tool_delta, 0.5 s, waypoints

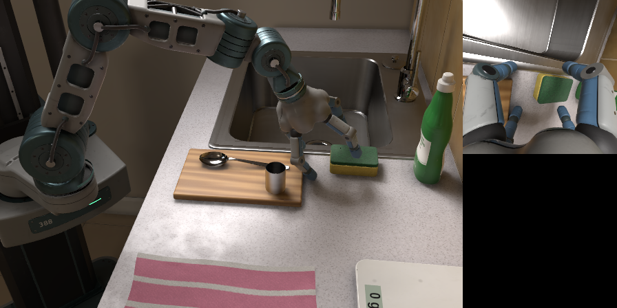R 172 604 866, 47 88 11, 70 -29 -65, 118, tips 0 -69 158, 68 0 158, 0 68 158, -68 0 158. Camera 1549, -2 58 82, 100 4 0

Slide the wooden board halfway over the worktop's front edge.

R499492500505499489490t500504500i496500500m500496500r505500500
